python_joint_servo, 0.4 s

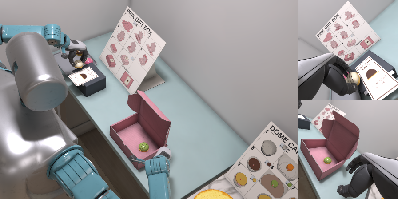R joints 21 75 -30 136 47 -51 49, 410 -244 116, 3 22 -97, 97 24 8, 50, tips 15 14 124, 21 79 125, 4 79 125. L joints 45 73 -44 115 51 -60 41, 501 366 119, 2 0 -100, -100 2 -2, 32, tips 15 -22 124, 21 -69 125, 4 -69 126. Torso joints 291. Base. Camera -227 -692 1319, 51 43 -74, 73 -67 11
right.servo_j([0.375, 1.313, -0.525, 2.380, 0.829, -0.891, 0.861])
right.gripper.move(0.050)
right.move_thumb(0.015, 0.014, 0.124)
right.move_index(0.021, 0.079, 0.125)
right.move_middle(0.004, 0.079, 0.125)
left.servo_j([0.791, 1.275, -0.774, 2.003, 0.897, -1.046, 0.714])
left.gripper.move(0.032)
left.move_thumb(0.015, -0.022, 0.124)
left.move_index(0.021, -0.069, 0.125)
left.move_middle(0.004, -0.069, 0.126)
torso.move(0.291)
base.move(0.000, 0.000, 0.000)

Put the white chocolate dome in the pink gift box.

right.move_thumb(0.016, 0.014, 0.124)
right.move_middle(0.004, 0.079, 0.126)
left.servo_j([0.827, 1.126, -0.824, 2.159, 0.920, -1.105, 0.546])
left.gripper.move(0.017)
left.move_thumb(0.015, -0.028, 0.123)
left.move_index(0.021, -0.065, 0.124)
left.move_middle(0.004, -0.066, 0.125)
